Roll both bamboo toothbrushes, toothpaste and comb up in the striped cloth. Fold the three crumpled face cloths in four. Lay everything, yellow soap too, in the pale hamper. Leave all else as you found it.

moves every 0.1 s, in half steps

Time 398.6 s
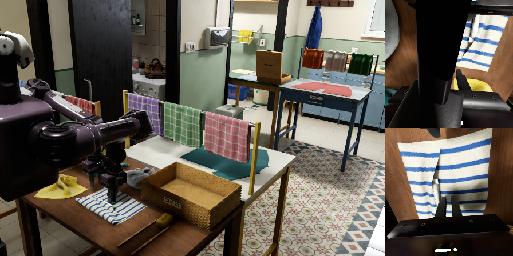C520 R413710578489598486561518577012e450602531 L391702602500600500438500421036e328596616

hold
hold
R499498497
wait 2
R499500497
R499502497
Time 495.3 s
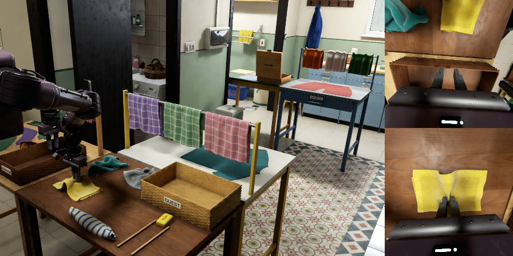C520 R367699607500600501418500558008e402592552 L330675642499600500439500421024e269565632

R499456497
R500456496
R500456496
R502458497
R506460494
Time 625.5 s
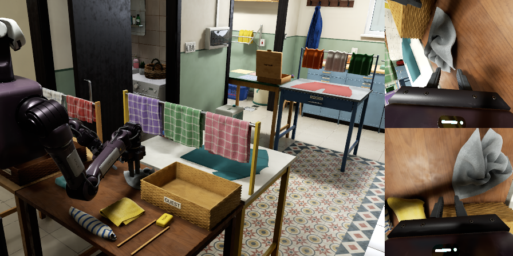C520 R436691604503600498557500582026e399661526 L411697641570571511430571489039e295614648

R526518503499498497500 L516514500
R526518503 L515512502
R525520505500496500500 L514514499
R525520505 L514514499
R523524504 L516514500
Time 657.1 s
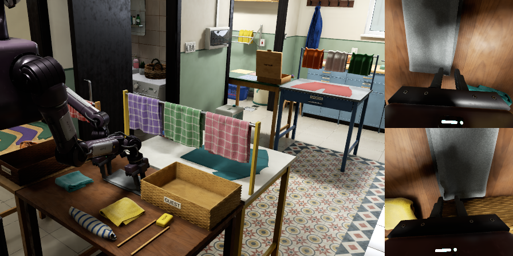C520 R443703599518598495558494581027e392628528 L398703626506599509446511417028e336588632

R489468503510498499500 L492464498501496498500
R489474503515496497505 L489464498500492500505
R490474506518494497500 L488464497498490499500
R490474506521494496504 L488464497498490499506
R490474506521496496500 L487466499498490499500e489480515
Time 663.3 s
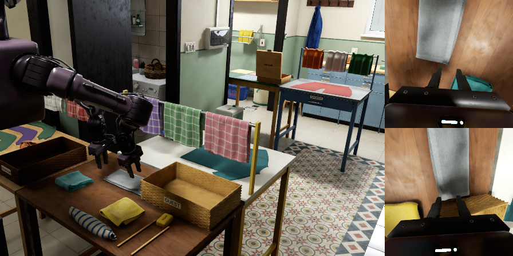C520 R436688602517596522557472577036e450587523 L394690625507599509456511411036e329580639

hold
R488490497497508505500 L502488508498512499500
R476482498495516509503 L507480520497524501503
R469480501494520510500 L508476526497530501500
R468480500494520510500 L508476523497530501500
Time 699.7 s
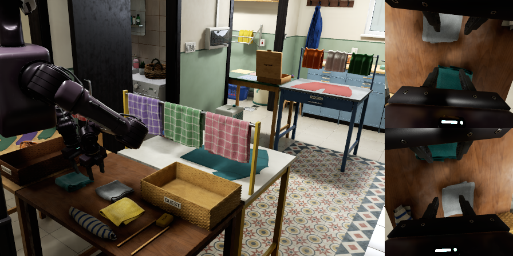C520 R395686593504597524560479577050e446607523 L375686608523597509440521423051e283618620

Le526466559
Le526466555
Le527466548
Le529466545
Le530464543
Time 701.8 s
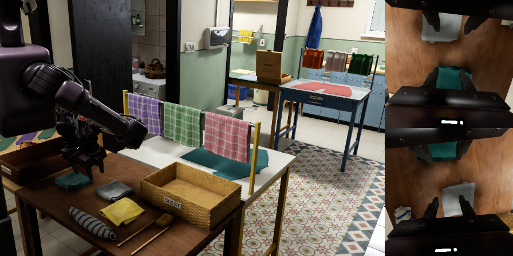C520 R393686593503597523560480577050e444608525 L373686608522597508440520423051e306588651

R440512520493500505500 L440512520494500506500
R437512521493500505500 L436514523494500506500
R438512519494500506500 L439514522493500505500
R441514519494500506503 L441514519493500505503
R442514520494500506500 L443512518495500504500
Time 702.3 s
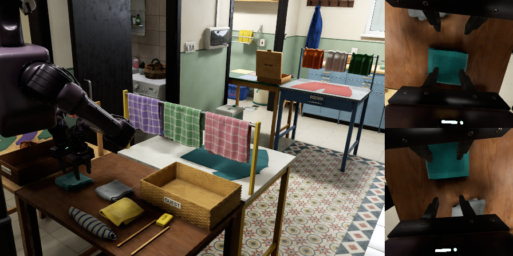C520 R376691600498599517561488578050e432612536 L357691615517599502439512422051e290582650

R441512519494500506500 L442512520495500504500
R441512519495500504500 L440514520494500506500
R442512520495500504500 L441514519494500506500
R461508512495500504500 L461508512
R485502503
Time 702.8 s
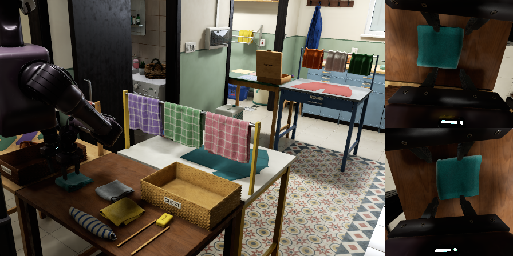C520 R362694605494599512561495579053e419614545 L342694620513599497439506421054e279576646

hold
L502498497
L501498498500500500500
hold
R510494494 L497498498500502500497
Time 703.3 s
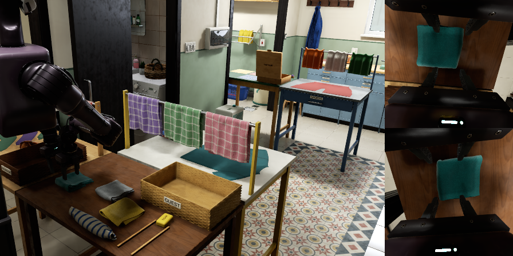C520 R361694605493599511562495579053e419614545 L342694620513599497438506421054e279576646

R537482484e532488489 L498498496500506500500
R561474478499500502497 L500496496500510500500
R568472475496500502500 L500494496500512500500
R568472475496500502500e556474484 L498496496500514500496
R564470477496500502500e562456492 L497496498500514500500
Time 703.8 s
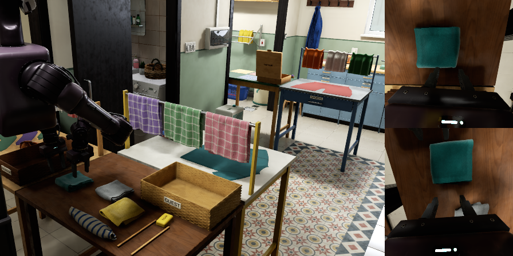C520 R376688600492599510562498579050e432610539 L341693620512599495431505428047e279576646

R564470477496500502500e562446492 L495496497500516500500
R561470478e559440490 L497500494504524500500
R561468478e553444485 L498502492507530500497
R563468479e549448480 L498502492508532498500
R563468479e545448478 L498502492508534498500
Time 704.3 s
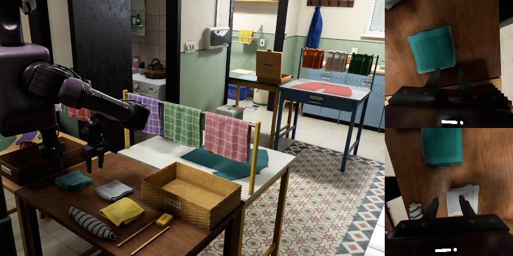C520 R394679595491599508562499579050e448595535 L341694619512599497416508446044e279576646

R561468478e540458470 L498504492508534498500
R560468480 L498504492507532500500e512500507
R563468479e532462465 L497504494507532500500
R563468479e531454467 L497502494508534498497
R560468480e527458465 L496504491508534498500
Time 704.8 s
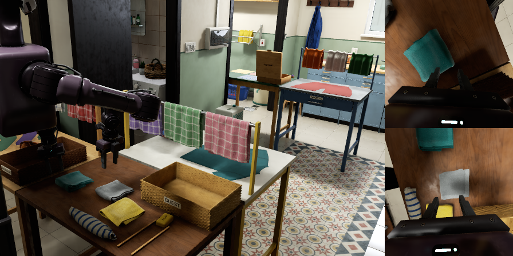C520 R411671590491599508562499578050e458583525 L340695618513599500403512477044e280576647

R552472482 L497502494507528500500
R528486488 L499500495503514499500
R506496494
hold
hold
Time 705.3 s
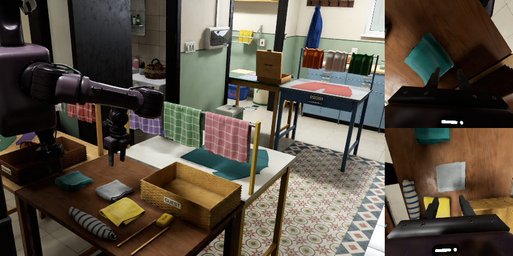C520 R418667587491599508562500579050e461579521 L340696617513599501401513490041e280576647

hold
hold
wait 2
L504514498
L507530500503500499500
L510536499
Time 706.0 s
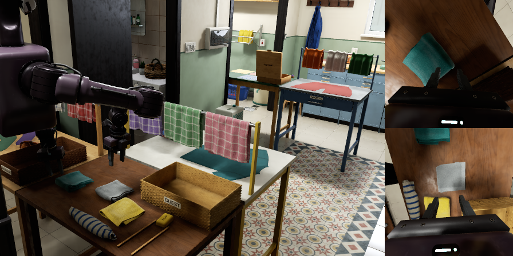C520 R418667588491599508562500579050e461579521 L341699617514599501401514490041e283578647

L510534499
L505524499
L501514498
L498512496
L499512497
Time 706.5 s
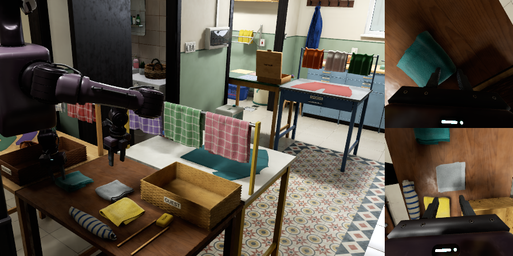C520 R418667588491599508562500579050e461579521 L342705617514599502401514490041e287582648

L501512498
R501500498 L499510497
L499506497
hold
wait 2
L499500497
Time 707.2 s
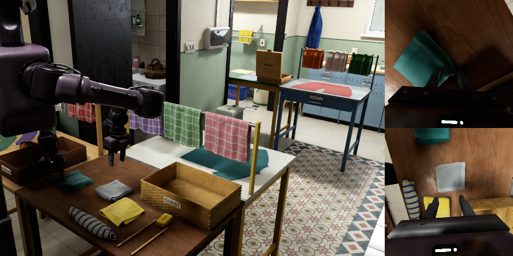C520 R418667588491599508562500579050e461580521 L342708617514599502401514490041e288584648

L499502497
hold
hold
hold
L501502498500500500496
hold
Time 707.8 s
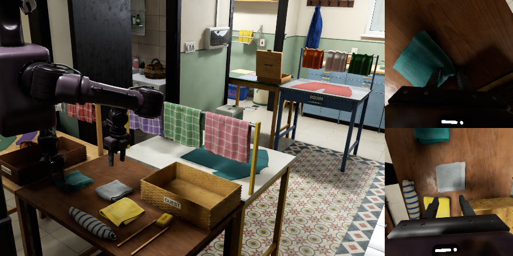C520 R418667588491599508562500579050e461580521 L342708617514599502402514490041e288584648

L503500499500502500494
L504500498
L504500498500500500494
hold
L503502499500500500494
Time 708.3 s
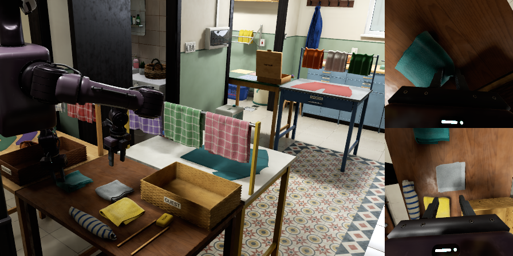C520 R418667588491599508562500579050e461580521 L343708617514599502402515490025e289584648

hold
L503502499502500501494
L504500498
L503502499499500502494
L504502498
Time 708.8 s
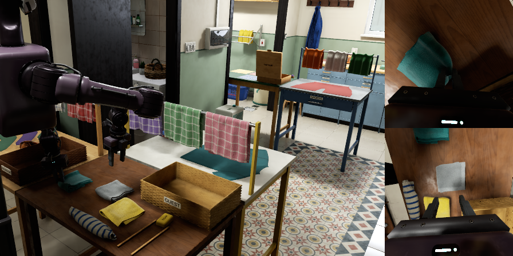C520 R418667588491599508562500579050e461580521 L344708617514599501401514490014e290585648

L503502499500500500495
L504502500
L503502499502500501496
hold
L503502499
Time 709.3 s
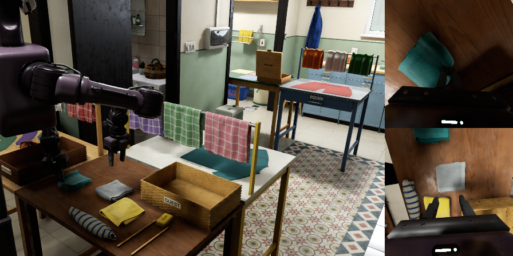C520 R418667588491599508562500579050e461580521 L345708617514599502401514491010e290585648

L503500499
L503500499500500500497
L501502498
hold
hold
L505482499
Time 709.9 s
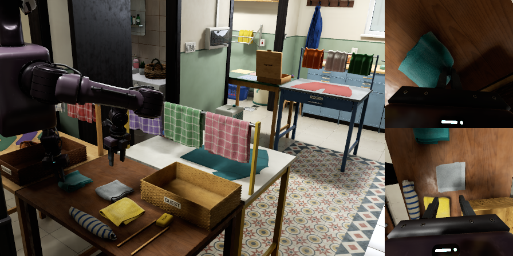C520 R418667588491599508562500579050e461580521 L345708617513599502401514491010e291585648

L512466500499498502500
L516462500499498502497
L516460500501500503500
L513458498500500504500
L514458499
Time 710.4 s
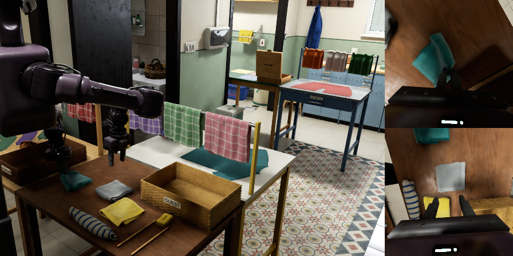C520 R418667588491599508562500579050e461580521 L349697618511599501401511490010e290581649

L517458498501500503500
L521456500500500504500
L523454500
L526454499500500504500
L525454501
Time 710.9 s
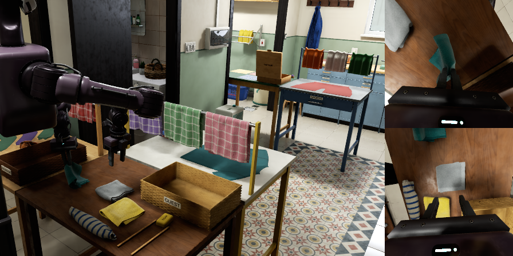C520 R418667588491599508562500579050e461580521 L355685618508600501401508490010e292578651

L525454501500500504500e530486513
L523456500e535484511
L526456499500500504500e535488511
L525458501
R499498497 L527462502500500504500
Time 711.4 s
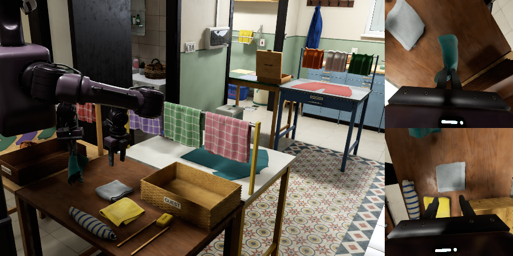C520 R418667588491599508562500579050e461579521 L362673619505600500401505490010e299575654

L527464502
L528462500500500504500
L528462500
L529462503500500504500e543478506
L527462502e545466506
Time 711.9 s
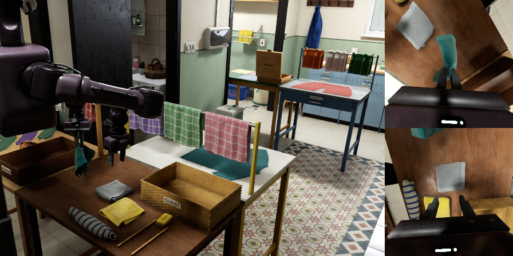C520 R418667588491599508562500579050e461580521 L370662620502600500401502490010e309571656

L525466501501500503500e538464506
L514480499
L503492499
L498498499499500502500
hold
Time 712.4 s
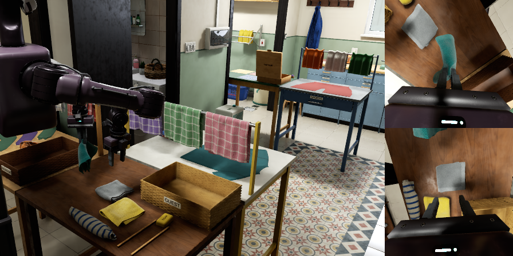C520 R418667588491599508562500579050e461580521 L373659621500600500401500490010e313566656

hold
hold
hold
hold
L498500496
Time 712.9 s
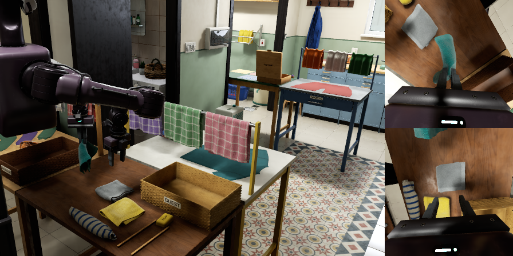C520 R418667588491599508562500579050e461580521 L373659621500600500401500490010e313566656

hold
hold
hold
hold
hold
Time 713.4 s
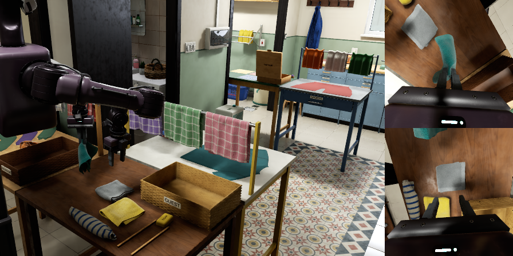C520 R418667588491599508562500579050e461580521 L373659621500600500401500490010e313566656

hold
hold
hold
hold
hold
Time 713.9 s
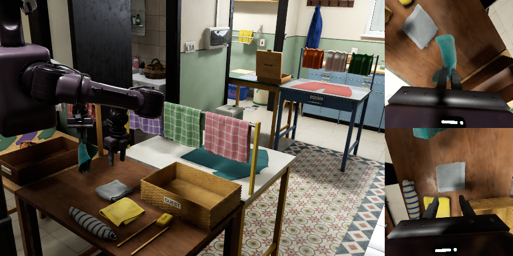C520 R418667588491599508562500579050e461580521 L373659621500600500401500490010e313566656

hold
hold
hold
hold
hold
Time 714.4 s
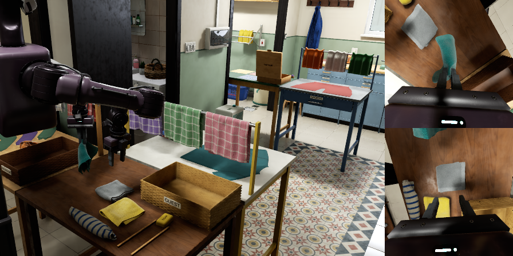C520 R418667588491599508562500579050e461580521 L373659621500600500401500490010e313566656

hold
hold
R503498488 L509492496500510500500e515484502
R506496478 L519486495502522501500e530472504
R509496473 L522482494502528501500e532476500
R509496473 L523484492500528500500e528482500
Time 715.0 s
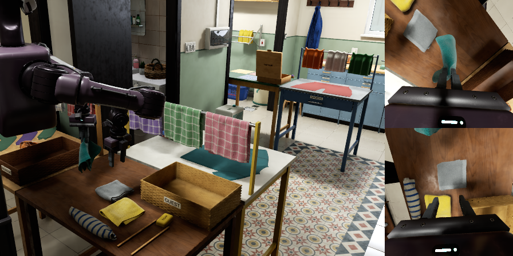C520 R420667584491599508562500579050e462579517 L376657620500600500400500504010e318562656

R506496474 L523484492500528500500e529480498
R505496475 L522484494500528500500e533472496
R507494476 L521484496500528500500e531474495
R508496475 L521484496500528500500
R507494476 L522482494500528500500
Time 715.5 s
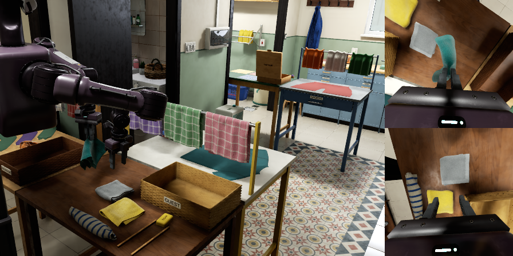C520 R422666578491599508562499579050e463578511 L383653619500600500405500530009e325556655

R506496474 L522484494500528500500
R506496474 L521484496500528500500
R505496475 L519484495500528500500
R507496476 L519484495500528500500
R507496476 L521484496500528500500e527474490
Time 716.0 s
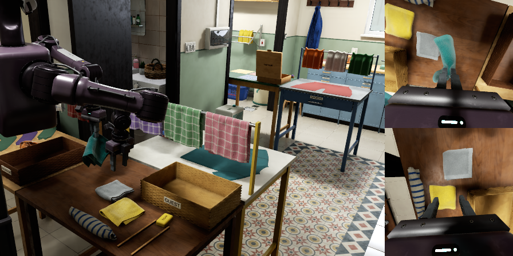C520 R424665571491599508562500579050e464577503 L389649618500600500416500554009e330554654

R507496476 L524484495501528498500e531464486
R507494476 L525484493501528498500e528474488
R505494475498502499500 L532488489500528500500e535490488
R505496475498504496500 L542492483500528500500e548494482
R507496476498504496500 L547494479500528500500
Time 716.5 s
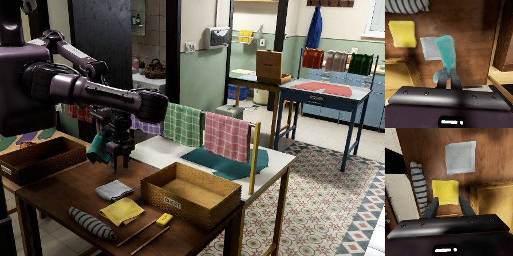C520 R426664565492599507563500578050e465576497 L398646616500600500433500574009e340547650

R509496477497504498500 L549492480500528500500
R507496476497504498500 L549492480501528498500
R505496475498504496500 L547492479501528498500
R505494475498506496500e501488487 L547492479500528500500
R502494476498506496500e503484488 L547492479500528500500
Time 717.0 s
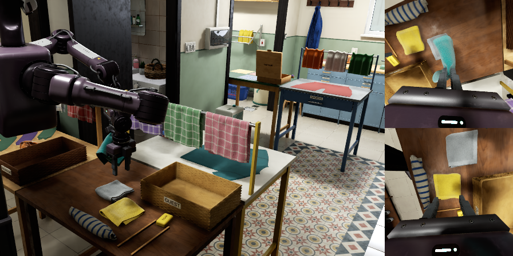C520 R429663558495600505566500575050e465574492 L412644611500600500455500589009e353546644

R505496475497504498500e502484489 L548492482501528498500
R507496476497504498500e502484489 L548492482501528498500
R504496477498504496500e501490487 L548492482500528500500
R504494477498504496500e499494486 L546492481498528499500
R504494477497504498500e499494486 L546492481498528499500
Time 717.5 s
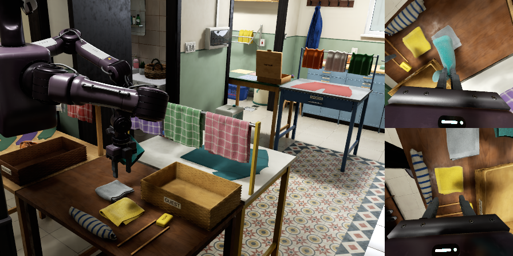C520 R431662552497600503569500572050e465570488 L427642605500600500480500598009e364544635

R504496477497506498500 L546492481501528498500
R504496477498506496500 L546492481501528498500
R506496478498504496500e499488490 L542492483500526500500
R503496488 L525494489500516500500
hold
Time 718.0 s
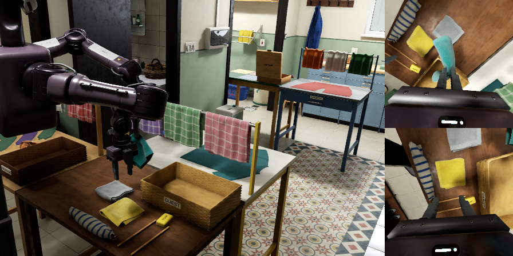C520 R433661546500600501572500569050e464568484 L439640600500600500502500600009e373544625

hold
hold
hold
hold
R497500498 L496498500500502500500
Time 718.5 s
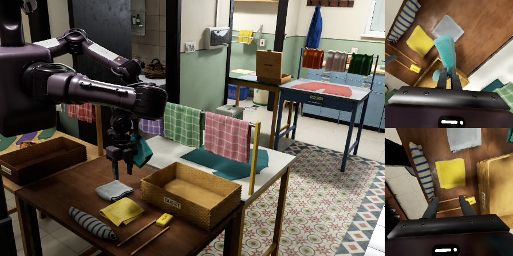C520 R433661546500600500572500569050e464568484 L439640601501600500502500600009e373544625

R496500500
L495500501
hold
L495498501
hold
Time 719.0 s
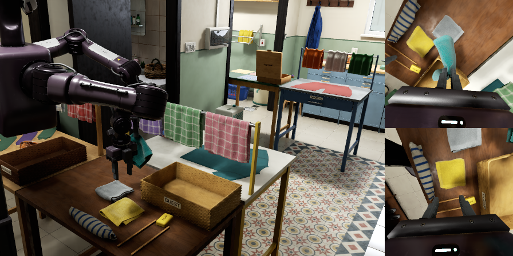C520 R433661546500600500572500569050e464568485 L438641601500600500502500600009e372544625

B500497501
B502489503
B504477506
R502500497 B506466509
B508458511
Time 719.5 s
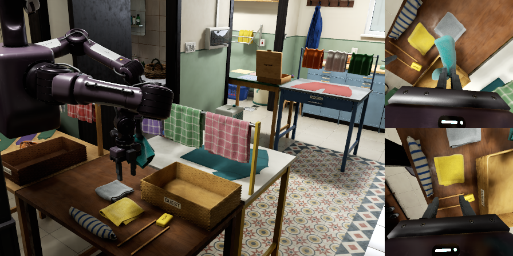C520 R438661543500600500571500570050e472568481 L443640598501600500501500600009e378544620

B509453511
B508451512
B508453512
B507459511
B506467509
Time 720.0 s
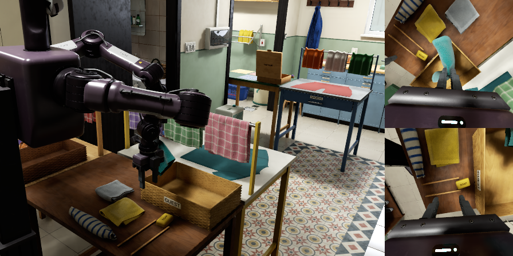C520 R461661531499600501568500573050e496568472 L463641586500600500496500600009e395544607

B504477506
B502489503
hold
B500500500
B500499501
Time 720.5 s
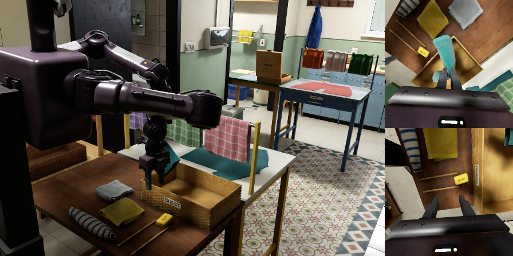C520 R465661529500600500567500574050e502568471 L466640584501600500495500600009e399543604

B501497501
B501496501
B501495501
B501494501
L493498500 B501493501
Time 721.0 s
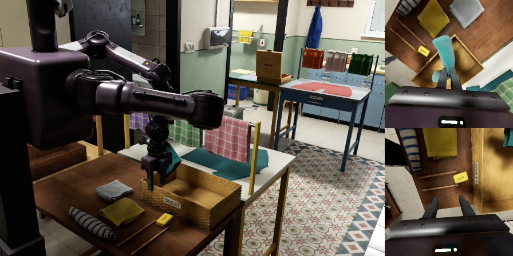C520 R467661528499600500567500575050e503568469 L469641583500600500495500600009e401544602

B501493502
B501493502
B501492502
B501491502
B502491503
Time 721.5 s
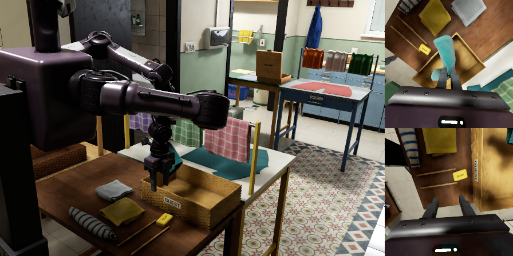C520 R470661527500600500566500575050e507568468 L471640581500600500494500600009e404544600

B502491503
B502490502
B502490502
B502490503
B501490503
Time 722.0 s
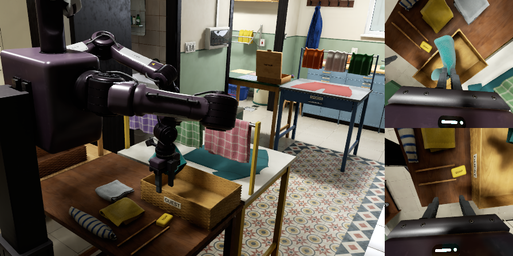C520 R475661525500600500565500576050e513568467 L475640580500600500493500600009e407544598

B501489503
B502489503
B502490502
B502490502
B502490503
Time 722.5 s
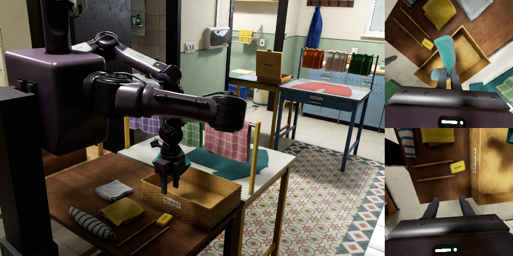C520 R479661522499600500565500576050e518568465 L479640577500600500492500600009e411544595

B501491503
B501492502
B501492502
B502492502
L497498501500498500500 B501493502
